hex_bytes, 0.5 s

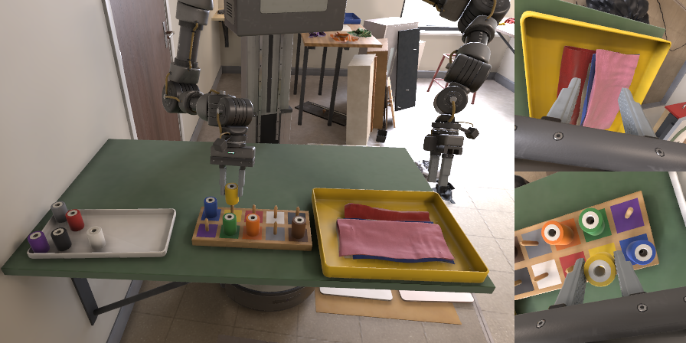R -60 552 733, -4 93 -37, -99 0 11, 35. L 493 526 759, -8 90 -44, -4 -44 -90, 50. Base. Camera 664, 1 55 83, 100 -1 0

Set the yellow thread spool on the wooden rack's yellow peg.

7CA7FC892800800800B3A8008008008008008008BB800800800
